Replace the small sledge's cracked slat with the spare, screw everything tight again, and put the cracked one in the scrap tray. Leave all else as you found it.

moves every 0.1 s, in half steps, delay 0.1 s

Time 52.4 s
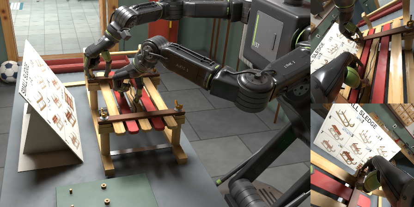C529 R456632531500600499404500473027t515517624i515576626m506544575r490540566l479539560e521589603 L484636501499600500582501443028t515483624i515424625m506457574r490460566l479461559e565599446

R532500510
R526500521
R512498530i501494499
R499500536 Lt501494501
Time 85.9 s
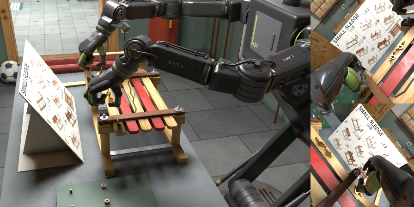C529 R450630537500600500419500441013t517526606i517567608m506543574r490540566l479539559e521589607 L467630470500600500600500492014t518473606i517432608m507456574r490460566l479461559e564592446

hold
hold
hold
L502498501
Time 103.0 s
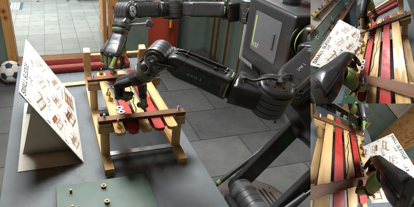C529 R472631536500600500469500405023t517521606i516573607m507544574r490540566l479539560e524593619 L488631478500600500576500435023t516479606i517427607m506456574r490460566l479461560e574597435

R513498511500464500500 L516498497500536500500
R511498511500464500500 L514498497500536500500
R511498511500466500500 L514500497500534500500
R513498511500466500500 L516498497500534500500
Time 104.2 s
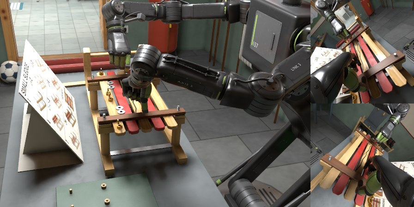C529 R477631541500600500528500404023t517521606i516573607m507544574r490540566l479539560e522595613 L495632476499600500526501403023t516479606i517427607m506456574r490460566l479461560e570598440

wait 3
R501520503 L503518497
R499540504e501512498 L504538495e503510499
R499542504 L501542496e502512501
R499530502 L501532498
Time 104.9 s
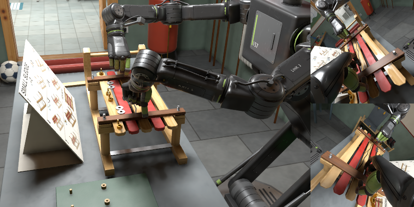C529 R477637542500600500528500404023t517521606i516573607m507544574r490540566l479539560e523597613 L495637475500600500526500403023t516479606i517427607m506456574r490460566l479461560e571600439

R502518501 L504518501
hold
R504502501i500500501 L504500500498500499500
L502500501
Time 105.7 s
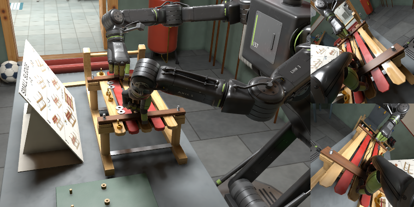C529 R477640542500600499528499404018t517524606i517570607m507544574r490540566l479539560e523598613 L495641476500600500526500403018t517476606i517430607m506456574r490460566l479461560e571601440

Ri501496501 Li500505500
Rt501502500i500496501 Lt500498500i500505500
Rt500503500i500496501 Lt500497500i500504501
Rt500501500i499500500 Lt500501500i500500501
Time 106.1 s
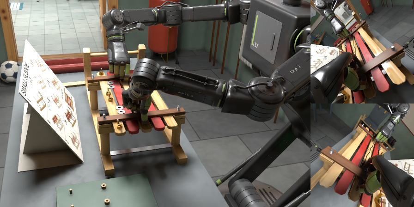C529 R477640542500600500528500404013t517527606i518566607m507544574r490540566l479539560e523598613 L495641475500600500526500403013t517474606i518435607m506456574r490460566l479461560e571601440

Rt500502499i500497499r500500499l500500499 Lt500498499i500503499m500500499r500500499l500500499
Rt500505498i501494498m500500497r500500497l500500497 Lt501494497i501506497m500500497r500500497l500500497
Rt501508497i502491497l501500497 Lt501491497i502508496
R502498501m500500497r500500497l501501497 L503496499m500500497r500500497l501500497
R501492503t501509497i502490497m500500497r500500497l501501497 L502492501t501491497i502510497m500500497r500500497l501499498
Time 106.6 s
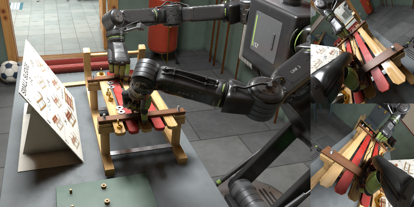C529 R477640542500600500528500404011t518528606i518565607m507544571r490540563l479539556e523598613 L495641475500600500526500403012t518472606i518436607m506456571r490460563l479461557e571601440

R501488503t500509497m500500497r500500497 L502488501m500500497r500500497l501499498
R504484501m500500497r500500497l500500498 L504482501i501510496m500500497r500500497l500500498
R504482501m500500497r500500497l500500498 L504482501
R504482501 L502482501m500500497r500499497l500500498
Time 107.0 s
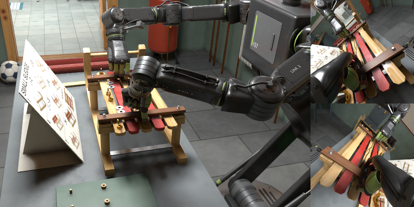C529 R476638542500600500528500404011t518528607i519564608m507544567r490540559l479540553e523597613 L495638475500600500526500403012t518472607i518436608m506456567r491460559l479460554e571600439

Rt500509496m500500497r500501498l500501498
Lm500500497l500499498
hold
Ri501490495m500501498r500501499l500501499 L504498501m500499498r499499499l500499499
hold
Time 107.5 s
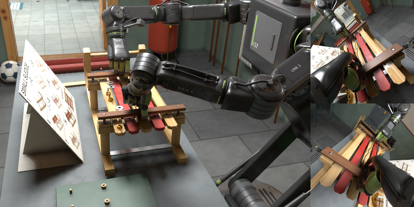C529 R477637542500600500528500404011t518528607i518565608m507545563r490541557l478541551e523597613 L495637475500600500526500403012t518472607i518436608m506455563r490459557l479459552e571600439

hold
Rr499501499 Lr500499499l500499499
hold
hold
L504496501
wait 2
R502488501 L502496501500496500500
R502480501 L501496503500494500500
R502476501 L502496501500502500500
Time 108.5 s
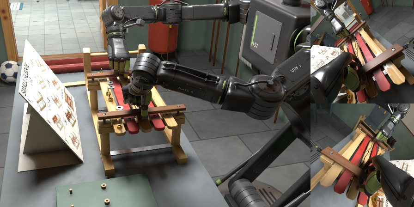C529 R476635542500600500528500404011t518528607i518565608m507545562r490542556l478542551e523596613 L495637475500600500528500404012t517472607i518436608m506455563r490458556l478458551e571600439

R504476501 L502494501500510500500
R504478501 L501492503500502500500
R502480501 L502492501500490500500
R503486499 L504492500500494500500
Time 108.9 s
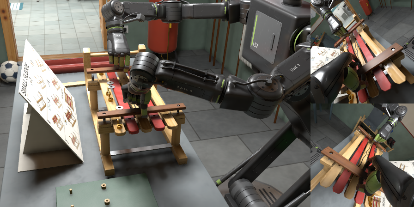C529 R477631542500600500528500404011t518528607i518565608m507545562r490542556l478542551e522594613 L494636476500600500525500403012t518472607i518436608m506455563r490458556l478458551e570599440

L504492501500502500500
L501494503500504500500
hold
hold
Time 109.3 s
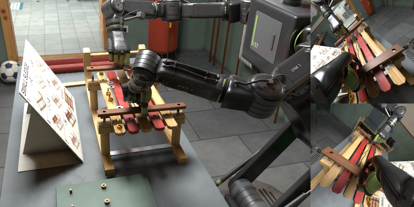C529 R477630542500600500528500404011t518528607i518565608m507545562r490542556l478542551e522594613 L495635475500600500527500404012t517472607i518436608m506455563r490458556l478458551e570599440

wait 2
L503492499
L503486499
L504482501
L504482501
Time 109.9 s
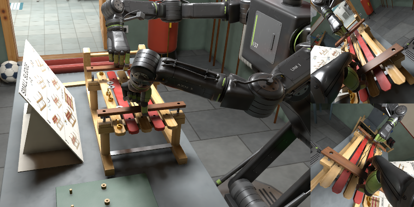C529 R477630542500600500528500404011t518528607i518565608m507545562r490542556l478542551e522594613 L495634475500600500526500404012t518472607i518436608m506455563r490458556l478458551e570598440

L502482501
L502484501
hold
hold
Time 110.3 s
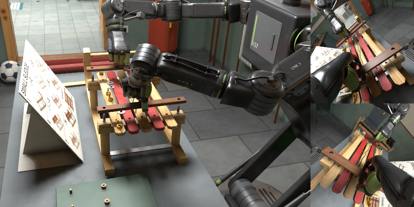C529 R477630542500600500528500404011t518528607i518565608m507545562r490542556l478542551e522594613 L495631475500600500526500404012t518472607i518436608m506455563r490458556l478458551e570597440

hold
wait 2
R506488502500506500500 L506486502500494500500
R509480505500514500500 L508478501500486500500
R512482509500526500500 L513482499500476500500
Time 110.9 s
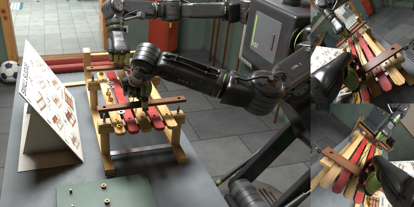C529 R477629542500600500526500403011t518528607i518565608m507545562r490542556l478542551e522594613 L495630476501600500528500404012t518472607i518436608m506455563r490458556l478458551e570597439

R514492509500534500500 L517490500500468500500
R515498510499536502500 L520496499500464500500e534500468
R515498510499534502500 L519498501500464500500
R515496510500534500500e515492540 L519496501500464500500
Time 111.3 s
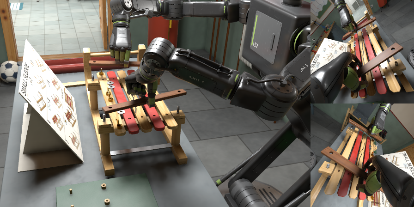C529 R480627544500600500500500400011t518528607i518565608m507545562r490542556l478542551e526594625 L498628475501600500552500415012t518472607i518436608m506455563r490458556l478458551e579596431

R516498508500536500500 L519498501500464500500
R516496508500536500500 L520498499502464501500
R515498510500536500500 L520498499502466501500
R515498510500536500500 L519498501500466500500
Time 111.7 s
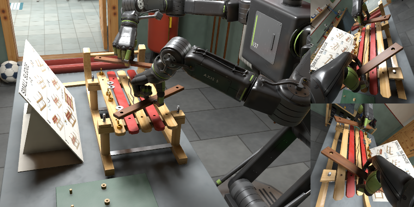C529 R482627546500600500477500403011t518528607i518565608m507545562r490542556l478542551e528592631 L502627475500600500571500430012t518472607i518436608m506455563r490458556l478458551e584597427

R515498510500536500500 L517498500498464499500
R515496510499536502500 L517498500500464500500
R515498510499536502500 L520498499500464500500
R516498508500536500500 L520498499500464500500e514490490
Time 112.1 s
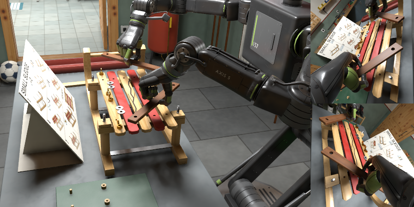C529 R486627548500600500448500415011t518528607i518565608m507545562r490542556l478542551e531591637 L506628475500600501589500454012t518472607i518436608m506455563r490458556l478458551e590596423

R514498508500536500500 L517498500500464500500
R514498509500536500500e502486505 L517498500500464500500
R515498510500536500500e501490503 L519498501498464499500e500502500
R515496510500536500500e500496500 L519498501498464499500e497494501
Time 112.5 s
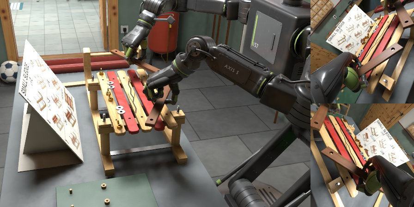C529 R489628550500600500426500432011t518528607i518565608m507545562r490542556l478542551e532589639 L509628475500600500598500480012t518472607i518436608m506455563r490458556l478458551e592595422

R516498508500536500500 L519498501500464500500
R518500509500536500500 L518500498500464500500
R516502508500536500500 L518502498500464500500
R514508508500534500500 L517508500500466500500
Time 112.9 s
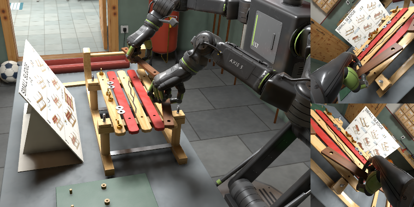C529 R492628552500600500412500452011t518528607i518565608m507545562r490542556l478542551e532589639 L513628475500600500600500505012t518472607i518436608m506455563r490458556l478458551e591594422

R514518508500530500500 L516516502498470499500
R511532506502518501500 L510532502498482499500
R504546501 L506546502500494500500t499491496i502510494r500499500
R502546501501502498500 L502546501
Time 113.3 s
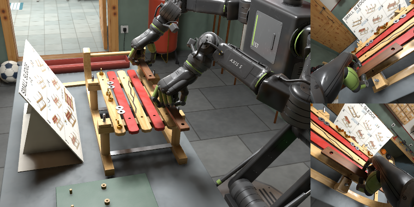C529 R494634553499600500404499472011t518528607i518565608m507545562r490542556l478542551e531592637 L515634475500600500597500526012t518472607i518436608m506455563r490458556l478458551e590597424

R502534501 L502534501
R502516501 L502518501
hold
hold
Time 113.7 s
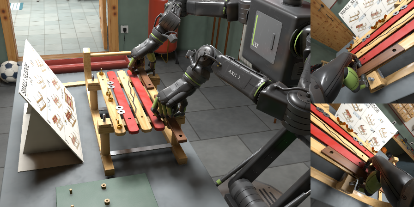C529 R494640553500600500404500472011t518528607i518565608m507545562r490542556l478542551e531594637 L515640475500600500597500526012t517472607i518436608m506455563r490457556l478458551e591600424

Rt500506497i501492496r500501500 Lt500494497i501508496
R502500501t500502499i500497499 Lt500498499i500503499
Rt500499500i500501500r500499500 Lt500501500i500499500
Rt500496500i500503500r500499500 Lt500504500i500497500
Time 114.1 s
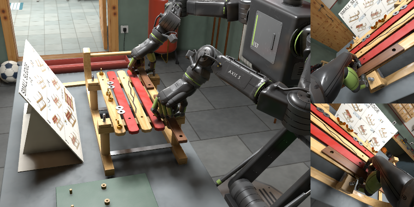C529 R494640553500600500404500472012t518528607i518565608m507545562r490543556l478542551e531594637 L515640475500600500597500526012t517472607i518435608m506455563r490457556l478458551e591600424

R502498501t500494501i500505500 Lt500506501i500495500
Rt499493500i499508500m500499505r500500503l500499504 Lt499507500i499492500m500501505r500502504l500502504
Rt499496500i499508500m500499506r500499504l500499503 Lt500503500i499495500m500501506r500501504l500501503
Rt499499499m500500507r500499507l501498506 Lt500500499m500500506r500502507l501502506
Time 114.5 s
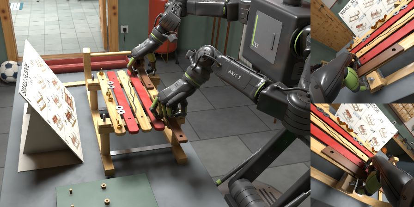C529 R494640553500600500404500472023t517520607i517572608m507544566r490541559l478541554e531594637 L515640475500600500597500526023t516480607i517428608m506456567r490458559l478459553e591600424

R502496501i499503500m500500506l500499503 L502494501m500500506r500500504l500501503
R502482501t500501500m500500505r500500504l500500503e498488499 L502476501m500500505r500500503l500500503
R502464501t500501500i499499500r500500502l500500502e497476501 L503458499500502500500m500501504r500500502l500500502
R503454499i500497500m500500502r500500502l501499502 L498454495500510500500e502474494
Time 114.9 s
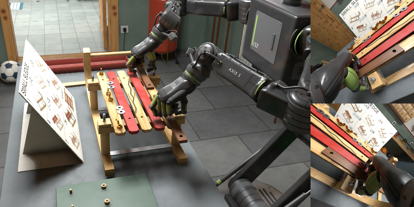C529 R494638553500600500404500472023t516521607i516575608m507544573r490540564l478540557e531593637 L515637475500600500597500526022t517478606i517427608m506456573r490459563l478460557e590599424

R502452494l501500501 L494462487500520500500m500500501r500500502
R499460480502500501500l501500501 L490476481500530500500r500500502l501500501
R496474464504500501500l500500501 L488490481500534500500r500501501
R493486446506500502500 L486496480500534500500
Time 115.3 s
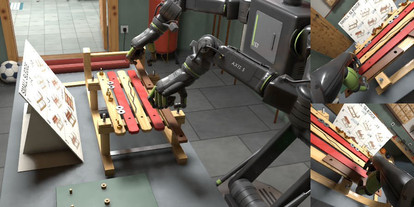C529 R493629549500600501404500472021t516522607i517572608m507544574r490540566l479539559e528588632 L513631471500600500600500505022t517478606i517427608m506456574r490459566l479460559e594595421

R491494434506500502500 L487498478500534500500
R491498424506500502500 L488500481502536501500
R490498419507500503500 L488500481502536501500
R489498421507500503500 L488498481500534500500
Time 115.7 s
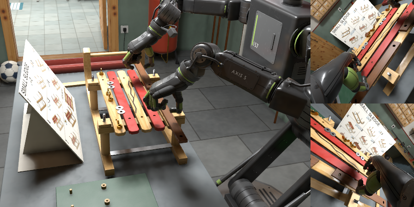C529 R491628535499600506404500472021t516522607i517572608m507544574r490540566l478539560e523587619 L510631467501600500598500482022t517478606i517427608m506456574r490460566l479460559e596595420

R491498424507500503500 L488498481499534502500
R492498431507500503500e493488418 L487498482499536502500e500504500
R491498439505500504500 L487498482500536500500e490500505
R494498448503500503500 L487498482500534500500
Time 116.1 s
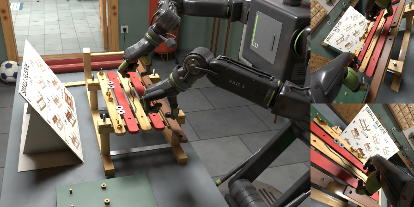C529 R488628517497599512404500473021t516522607i517572608m507544574r490540566l478539560e521585596 L507631462500600500588500453022t517478606i517427608m506456574r490460566l479460559e596595420

R495498457504498501500 L486498482500534500500
R495498468 L489500485500532500500
R498498478501500503500 L492498488499526502500
R500498489 L496498494499516502500
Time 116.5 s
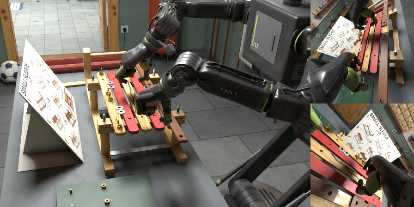C529 R487628509496599515404500472021t516522607i517572608m507544574r490540566l478539560e521585586 L504631457500600500575500434022t517478606i517427608m506456574r490460566l479460559e592596422

hold
R503496503500500500500
hold
R501498503
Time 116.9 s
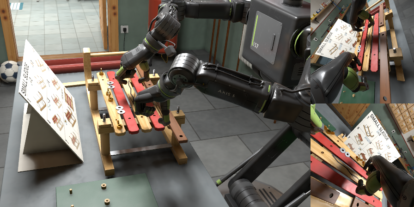C529 R487628508496599515404500472021t516522607i517572608m507544574r490540566l478539560e522585586 L504631457500600500573500432022t517478606i517427608m506456574r490460566l479460559e591596423

Rt501498504i500503506m499500504
Rt501490513i501514515m498505523
Rt501478517i503525516m498528544
Rt500471511i504527508m501551543
Rt500477503i504512502m504551525
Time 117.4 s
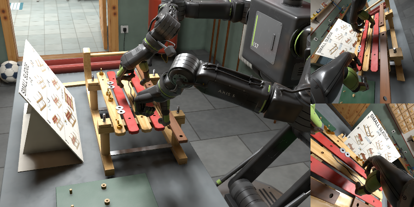C529 R487628508496599515404500472056t518505623i519596624m506557611r490540566l478539560e522585586 L504631457500600500573500432022t517478606i517427608m506456574r490460566l479460559e592596423

Rt498488499m500530506
Ri503502500m500517500
hold
Rt499500500
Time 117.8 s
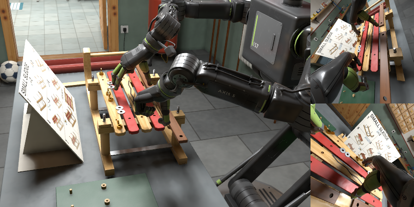C529 R487628508496599515404500472096t516488623i523605624m506603625r490540566l478539560e522585586 L504631457500600500573500432022t517478606i517427608m506456574r490460566l479460559e592596423

Rt499505501i500493501m500493500
Rt500511501i500489501m500488500 L501504503
Rt500514501i500487500m500488500 L501512503
Rt500512500i500489500m500488500 L500516504
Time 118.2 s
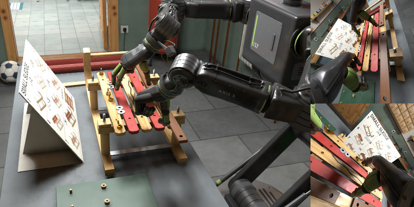C529 R487628508496599515404500472089t515494624i523598626m506598625r490540566l478539560e522585586 L504632457500600500573500432022t517478606i517427608m506456574r490460566l479460559e592597423

Rt500512500i500488500m500488500 L500518504
Rt500512500i500488500m500488500 L502518505498500499500
Rt500507500i500494500m500493500 L502518505
Rt500505500i500499500m500498500l500500499 L500516504
